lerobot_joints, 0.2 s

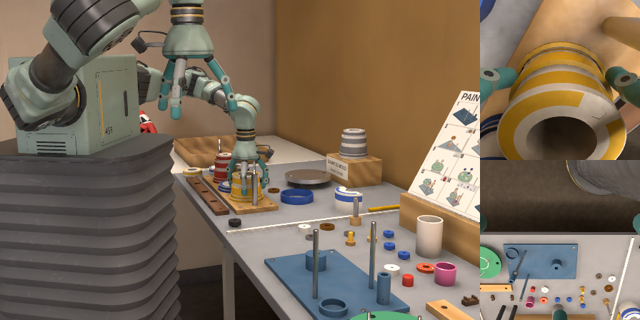R joints 117 41 -78 122 -103 130 130, 342 -170 370, 0 0 -100, 0 100 0, 142, tips 0 -82 147, 71 41 147, -71 41 147. L joints 74 86 -94 125 -129 89 -71, 317 429 53, 0 0 -100, 9 -100 0, 93, tips 0 56 147, 47 -26 147, -47 -27 147. Torso joints 383. Base. Camera 646 -1087 473, -22 95 -21, 98 22 -2
{"right_j1.pos": 117.2, "right_j2.pos": 41.4, "right_j3.pos": -77.8, "right_j4.pos": 121.7, "right_j5.pos": -102.7, "right_j6.pos": 129.8, "right_j7.pos": 129.9, "right_grip.pos": 100, "right_thumb_x.pos": 0.0, "right_thumb_y.pos": -81.8, "right_thumb_z.pos": 146.7, "right_index_x.pos": 70.7, "right_index_y.pos": 40.8, "right_index_z.pos": 146.7, "right_middle_x.pos": -70.7, "right_middle_y.pos": 40.8, "right_middle_z.pos": 146.7, "left_j1.pos": 74.1, "left_j2.pos": 86.1, "left_j3.pos": -93.5, "left_j4.pos": 125.1, "left_j5.pos": -128.7, "left_j6.pos": 89.2, "left_j7.pos": -70.6, "left_grip.pos": 66, "left_thumb_x.pos": 0.0, "left_thumb_y.pos": 55.8, "left_thumb_z.pos": 146.6, "left_index_x.pos": 46.6, "left_index_y.pos": -26.4, "left_index_z.pos": 146.6, "left_middle_x.pos": -47.5, "left_middle_y.pos": -27.3, "left_middle_z.pos": 146.6, "t1.pos": 382.6, "forward.pos": 0.0, "left.pos": 0.0, "turn_left.pos": 0.0}

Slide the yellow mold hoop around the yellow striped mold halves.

{"right_j1.pos": 117.2, "right_j2.pos": 41.4, "right_j3.pos": -77.8, "right_j4.pos": 121.7, "right_j5.pos": -102.7, "right_j6.pos": 129.8, "right_j7.pos": 129.9, "right_grip.pos": 100, "right_thumb_x.pos": 0.0, "right_thumb_y.pos": -81.8, "right_thumb_z.pos": 146.7, "right_index_x.pos": 70.7, "right_index_y.pos": 40.8, "right_index_z.pos": 146.8, "right_middle_x.pos": -70.7, "right_middle_y.pos": 40.8, "right_middle_z.pos": 146.8, "left_j1.pos": 74.5, "left_j2.pos": 86.3, "left_j3.pos": -93.2, "left_j4.pos": 125.4, "left_j5.pos": -128.6, "left_j6.pos": 89.9, "left_j7.pos": -70.9, "left_grip.pos": 72, "left_thumb_x.pos": 0.0, "left_thumb_y.pos": 61.3, "left_thumb_z.pos": 146.6, "left_index_x.pos": 51.6, "left_index_y.pos": -30.0, "left_index_z.pos": 146.6, "left_middle_x.pos": -52.0, "left_middle_y.pos": -30.3, "left_middle_z.pos": 146.6, "t1.pos": 382.6, "forward.pos": 0.0, "left.pos": -0.2, "turn_left.pos": 0.0}
